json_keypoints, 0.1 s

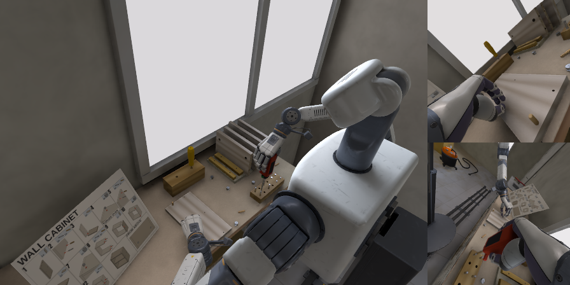R 378 -222 205, 0 7 -100, 0 100 7, 36, tips 16 23 124, 21 74 125, 4 74 124, -12 69 121, -28 71 109. L 443 113 34, 38 -22 -90, -78 45 -43, 3, tips 15 -38 123, 24 -56 125, 6 -56 125, -10 -41 66, -21 -39 59. Base. Camera -71 545 1031, 54 -55 -64, -69 -73 4
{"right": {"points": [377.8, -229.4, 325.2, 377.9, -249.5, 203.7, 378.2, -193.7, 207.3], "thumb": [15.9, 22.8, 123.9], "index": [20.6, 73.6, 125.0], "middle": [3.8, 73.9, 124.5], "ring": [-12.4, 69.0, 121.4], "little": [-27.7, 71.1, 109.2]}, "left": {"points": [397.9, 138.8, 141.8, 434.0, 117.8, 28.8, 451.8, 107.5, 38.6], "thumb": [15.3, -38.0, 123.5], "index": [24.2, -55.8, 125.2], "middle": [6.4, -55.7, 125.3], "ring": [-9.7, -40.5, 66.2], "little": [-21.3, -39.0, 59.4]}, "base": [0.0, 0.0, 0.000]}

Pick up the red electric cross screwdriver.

{"right": {"points": [378.0, -229.2, 326.3, 377.9, -242.3, 205.2, 378.2, -201.0, 207.8], "thumb": [19.3, 56.7, 111.0], "index": [20.1, 57.0, 120.9], "middle": [4.2, 62.1, 120.9], "ring": [-12.3, 69.4, 121.4], "little": [-27.6, 71.6, 109.2]}, "left": {"points": [397.0, 140.2, 132.9, 423.6, 124.9, 14.8, 458.6, 104.7, 33.7], "thumb": [15.1, -15.2, 126.8], "middle": [6.3, -55.6, 125.3], "ring": [-9.8, -41.0, 65.4], "little": [-21.1, -39.0, 59.5]}, "base": [0.0, 0.1, 0.000]}
